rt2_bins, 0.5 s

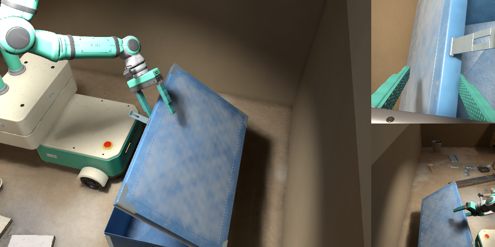R 341 -121 522, 54 -38 -75, -81 -2 -58, 88. Camera 665 -987 1503, -17 64 -75, 97 26 0

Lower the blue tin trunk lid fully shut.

0 85 128 30 134 126 133 32
